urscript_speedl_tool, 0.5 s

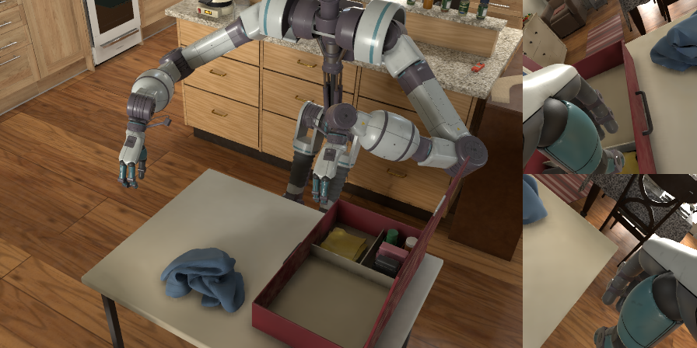R -416 1208 1563, 0 100 0, -36 1 -93, 32, tips 22 32 154, 30 84 154, 6 85 154. L 204 1138 1406, 0 100 1, 28 -1 96, 25, tips 21 -35 153, 30 -80 155, 6 -81 155. Base. Camera 1360, 1 60 80, 100 -1 0

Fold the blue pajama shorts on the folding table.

speedl(in_tool([0.000, 0.000, 0.000, 0.00, 0.00, 0.00]), a=5) # right
rq_move(185) # right
set_thumb([0.000, 0.000, 0.000]) # right
set_index([0.000, 0.000, 0.000]) # right
set_middle([0.000, 0.000, 0.000]) # right
speedl(in_tool([0.000, 0.000, 0.000, 0.00, 0.00, 0.00]), a=5) # left
rq_move(201) # left
set_thumb([0.000, 0.000, 0.000]) # left
set_index([0.000, 0.000, 0.000]) # left
set_middle([0.000, 0.000, 0.000]) # left
set_base([0.121, -0.097, -0.013])
